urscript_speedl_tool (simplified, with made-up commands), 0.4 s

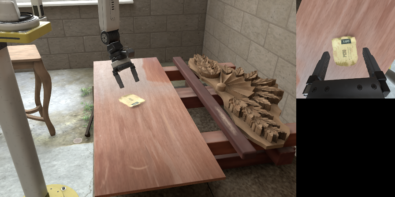R -76 459 927, 38 85 -38, -71 0 -70, 68. Camera 736, 0 50 87, 100 0 0

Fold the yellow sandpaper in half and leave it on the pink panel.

speedl(in_tool([-0.042, -0.011, 0.063, 0.00, 0.00, 0.00]), a=5)
rq_move(0)
